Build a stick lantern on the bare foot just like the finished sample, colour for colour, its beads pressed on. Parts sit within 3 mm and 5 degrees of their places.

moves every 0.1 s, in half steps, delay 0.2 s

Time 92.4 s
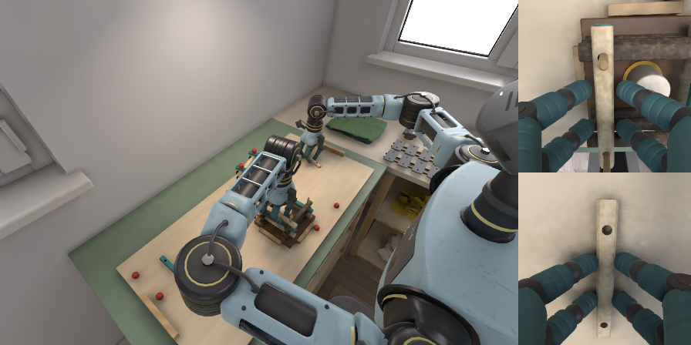C544 R548662444500600500581500558011t519488631i519515632m481513631r481486631e621597421 L511643359500600500567500574019t519517631i519482631m481483631r481518631e480589289

R500494498 L500492496
R500482498 L500478496
R498460494i500482492 L494456494
R497432488 L483436489
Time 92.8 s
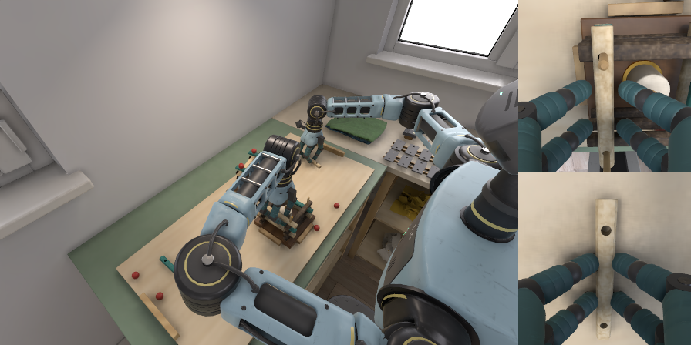C544 R548662444500600500581500558008t519488630i519513631m481512631r481487631e621597421 L511643359500600500567500574020t519518631i519482631m481482631r481518631e480589289

R490410471500496500500 L457436479
R479398447500492500500e488466499 L424454465502498500500
R469404420500488500500e480464499 L393486452
R458418395500486500500e470468498 L371514442500496500500
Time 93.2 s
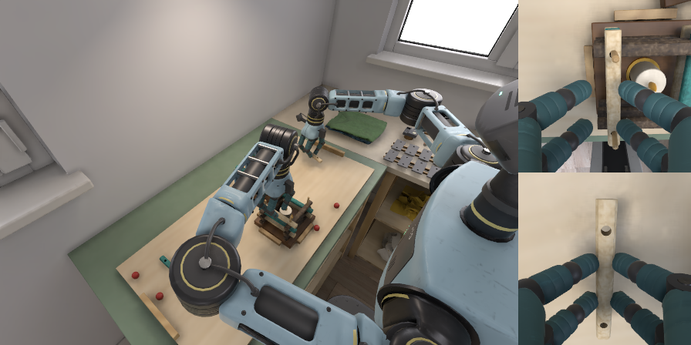C544 R547652442500600500581500559008t519488630i519513631m481512631r481487631e621595421 L507634357500600500567500574020t519518631i519482631m481482631r481518631e480585287

R453436379500484500500e460474498 L359534438500496500500
R450454369500482498500e448480497 L356544435
R448466365498482498500e442480495 L354550435500496502500
R448472363498482500500 L356550435500496502500
